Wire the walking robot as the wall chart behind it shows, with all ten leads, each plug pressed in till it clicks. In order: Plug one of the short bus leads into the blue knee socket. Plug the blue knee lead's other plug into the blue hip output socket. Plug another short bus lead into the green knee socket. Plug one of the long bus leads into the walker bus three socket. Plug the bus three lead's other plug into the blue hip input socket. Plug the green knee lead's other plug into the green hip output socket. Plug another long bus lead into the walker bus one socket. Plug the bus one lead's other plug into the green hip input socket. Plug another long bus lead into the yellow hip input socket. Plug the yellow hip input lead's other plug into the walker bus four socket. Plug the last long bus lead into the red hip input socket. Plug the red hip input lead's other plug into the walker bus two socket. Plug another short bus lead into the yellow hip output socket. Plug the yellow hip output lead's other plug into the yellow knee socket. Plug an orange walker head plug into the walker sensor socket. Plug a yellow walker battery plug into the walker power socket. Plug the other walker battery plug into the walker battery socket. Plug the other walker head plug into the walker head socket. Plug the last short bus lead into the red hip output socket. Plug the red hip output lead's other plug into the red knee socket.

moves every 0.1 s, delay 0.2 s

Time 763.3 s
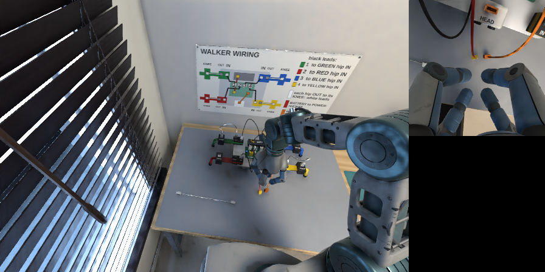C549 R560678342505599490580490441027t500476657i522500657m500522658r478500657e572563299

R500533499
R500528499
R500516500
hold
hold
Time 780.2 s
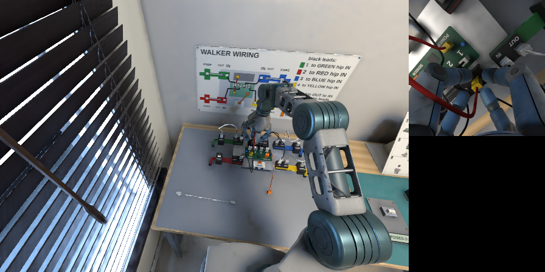C549 R559678400495600496515504599025t500477657i524500658m500520657r470500658e570586335

R503474499501497498500e500491491
R503476500500497500500e503494493
R502479499500497500500
R501487500
hold
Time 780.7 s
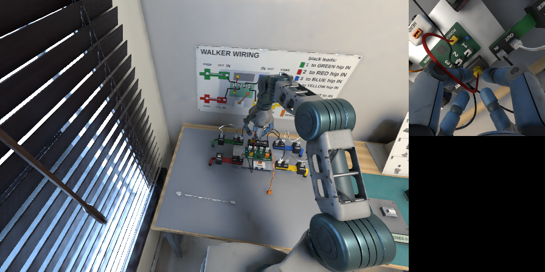C549 R560666400500600500510500599025t500476657i524500658m500520657r470500657e569581330

hold
hold
hold
hold
R500489499
R500477498
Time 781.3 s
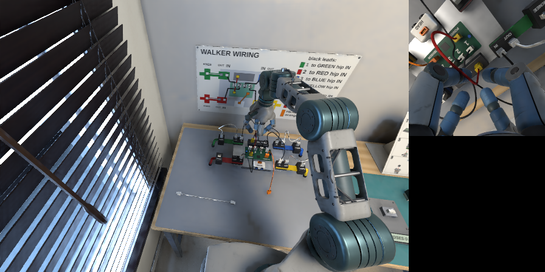C549 R560664400500600500509500600025t500476657i524500658m500520657r470500657e569581330

R501467495
R501464489500499500500
R502473473500496500500
R502485457499494500500
R503494446499493500500
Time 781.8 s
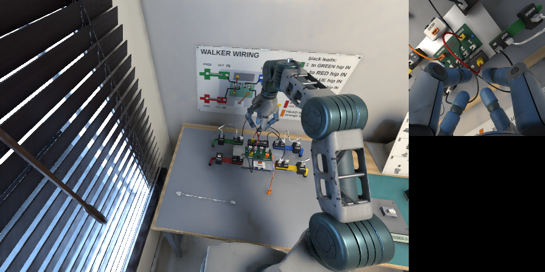C549 R560650396500600501508499600025t500476657i524500658m500521657r470500657e571573322

R503501443500491500500
R505508444499491500500
R508512448499491500500
R511517453499491500500e511493464
R513521456499491500500
